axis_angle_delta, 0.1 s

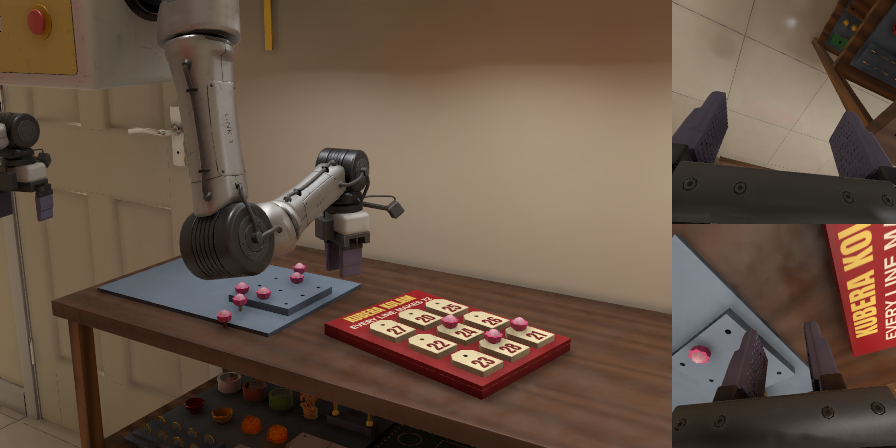R 300 -312 82, 0 0 -100, -47 -88 0, 36. L 180 400 118, 0 0 -100, 22 -98 0, 94. Camera -797 -981 499, 82 51 -26, 53 -85 -1

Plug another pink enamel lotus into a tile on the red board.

right position: 1.1 5.0 -0.1; rotation: 0.00 0.00 1.00 1.5
left position: 0.0 0.0 0.0
